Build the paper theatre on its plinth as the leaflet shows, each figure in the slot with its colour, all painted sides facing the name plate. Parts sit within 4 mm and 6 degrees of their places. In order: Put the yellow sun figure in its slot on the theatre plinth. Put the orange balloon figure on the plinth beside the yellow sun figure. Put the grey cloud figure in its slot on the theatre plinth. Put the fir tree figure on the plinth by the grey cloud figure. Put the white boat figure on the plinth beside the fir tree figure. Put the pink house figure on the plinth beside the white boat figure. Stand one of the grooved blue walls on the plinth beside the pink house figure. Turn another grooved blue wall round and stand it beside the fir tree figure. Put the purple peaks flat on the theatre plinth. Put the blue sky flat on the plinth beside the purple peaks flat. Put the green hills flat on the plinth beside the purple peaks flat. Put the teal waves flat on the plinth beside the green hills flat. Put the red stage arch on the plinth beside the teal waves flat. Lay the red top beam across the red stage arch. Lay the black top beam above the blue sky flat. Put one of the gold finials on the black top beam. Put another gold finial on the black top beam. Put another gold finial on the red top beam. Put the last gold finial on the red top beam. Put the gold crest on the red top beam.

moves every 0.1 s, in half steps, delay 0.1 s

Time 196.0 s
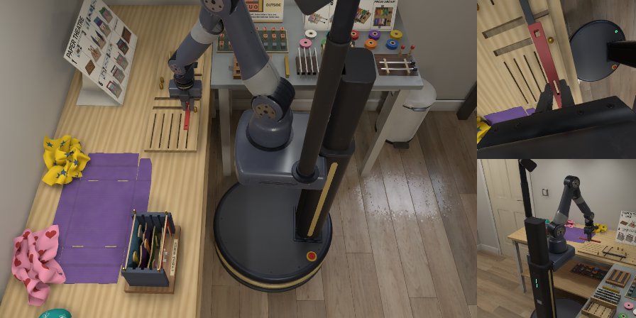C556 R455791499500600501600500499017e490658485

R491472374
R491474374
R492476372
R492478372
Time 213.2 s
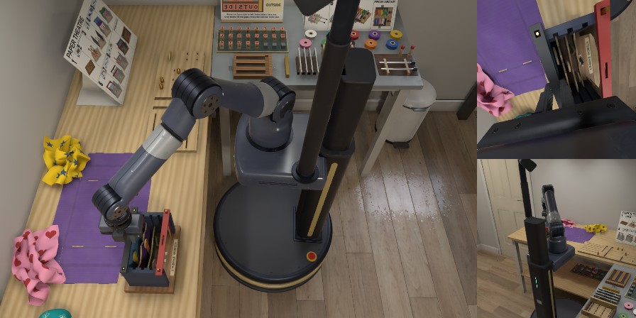C556 R421783370498600501600502499017e476682420

R502508502
R500508502
R500506502
R502502502
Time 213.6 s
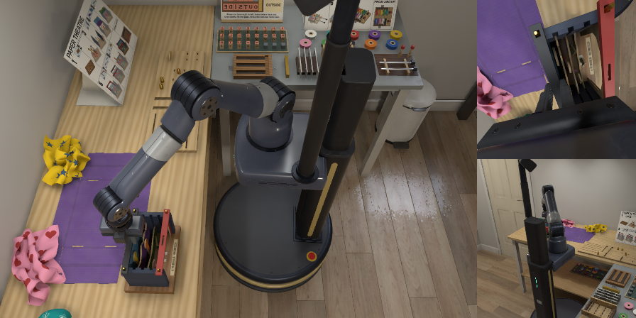C556 R421786370498600501600502499017e475683419

hold
hold
hold
R500498502500500500510
R500498502500500500508
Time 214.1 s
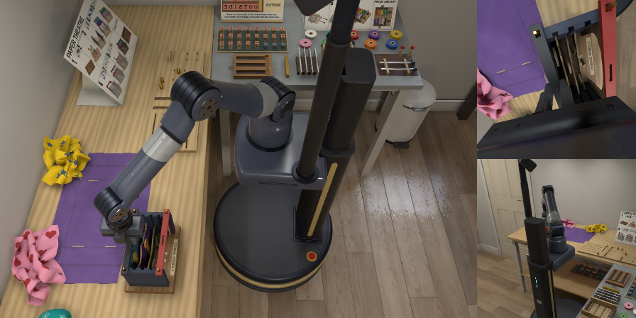C556 R421786370498600501600502499017e475683419

hold
hold
hold
hold
R502484502
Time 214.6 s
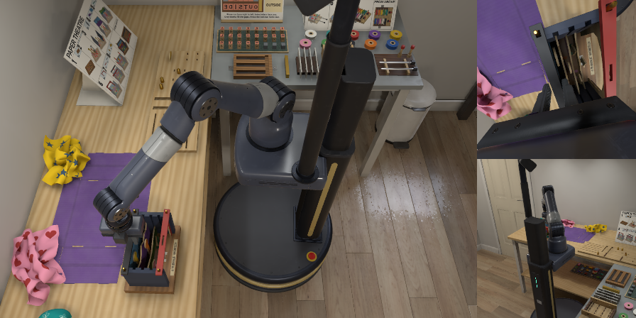C556 R421786370498600501600502499025e475683419

R503468506
R501458528
R500462558500500500505
R501470588
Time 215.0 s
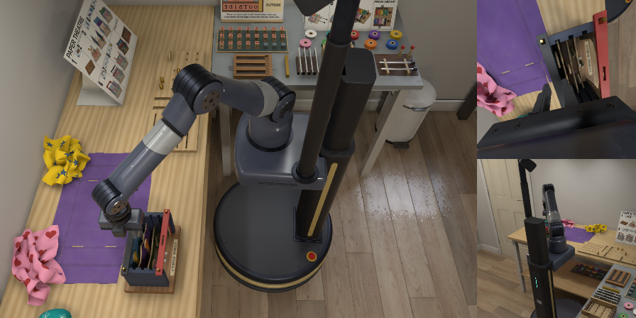C556 R421780374498600501600502498025e477680422

R500482613
R499490625
R499496627
R501500627
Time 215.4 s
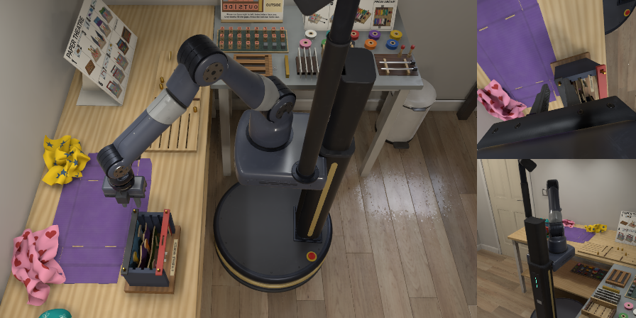C556 R421776399498600500600502499030e480670435

R501504625
R499506627
R500508629
R499510627
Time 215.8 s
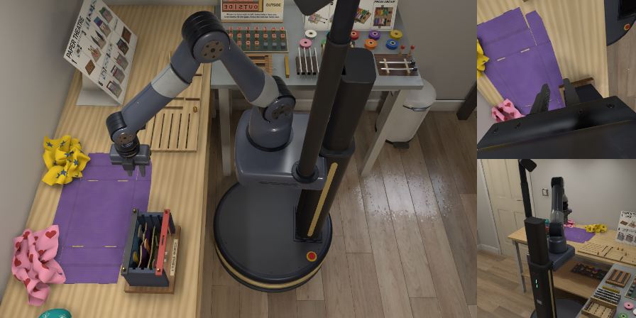C556 R421778426499600500600501499030e481664448

R499510625
R499512627
R499512627
R499514627
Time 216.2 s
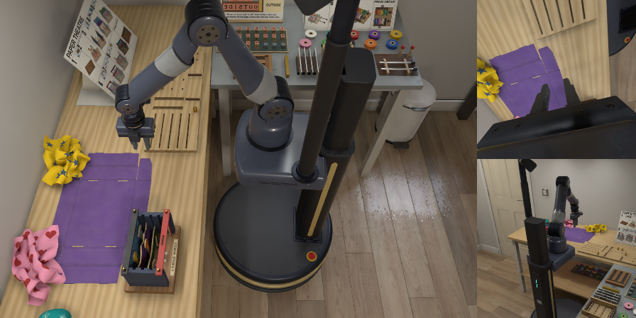C556 R421780454499600500600501499030e481662460

R499514625
R499516625502500498500
R499518625
R499520625
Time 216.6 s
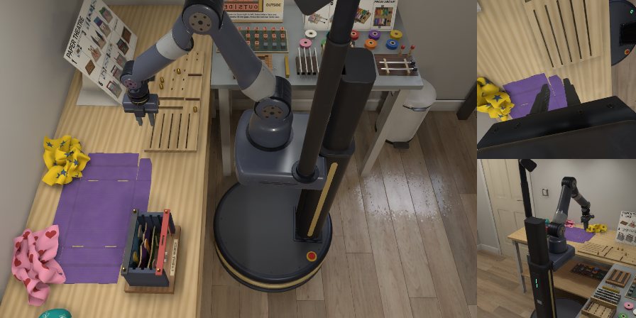C556 R421784481500600500600500499030e479663472

R499520625
R497520627
R497522625
R499524625
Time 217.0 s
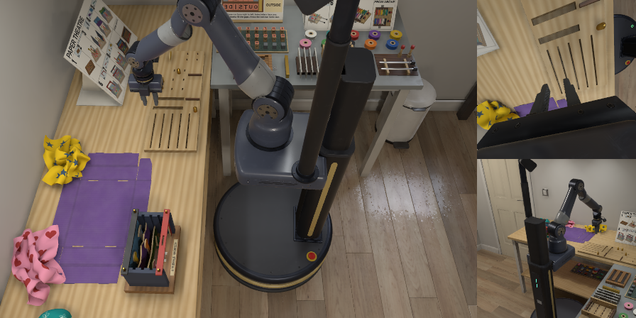C556 R421789509500600500600500499030e475667486

R499526623
R499528623500500500500
R499530623
R499534621
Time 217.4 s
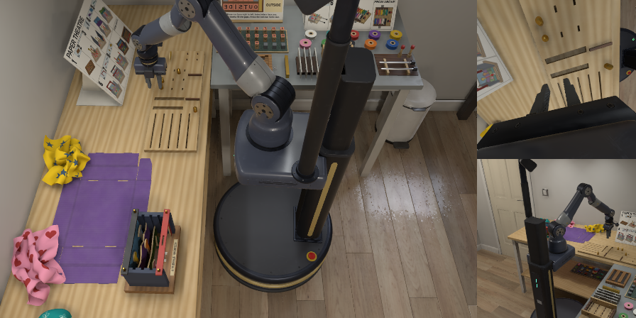C556 R421795535500600499600500499030e472675501

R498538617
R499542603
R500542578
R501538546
